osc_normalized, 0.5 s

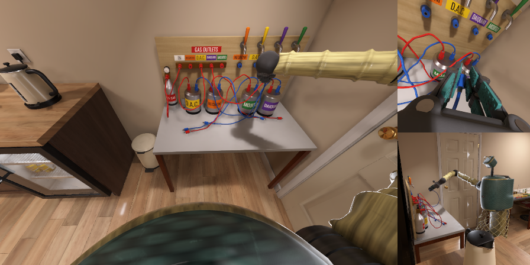R 810 -465 370, 66 -52 -54, -47 -85 23, 19. Base. Camera 130 -10 687, 69 -8 -72, -12 -99 0

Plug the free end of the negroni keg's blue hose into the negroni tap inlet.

[0.484, 0.213, 0.036, -0.441, 0.114, 0.342, 1.00, 0.000, 0.000, 0.000]
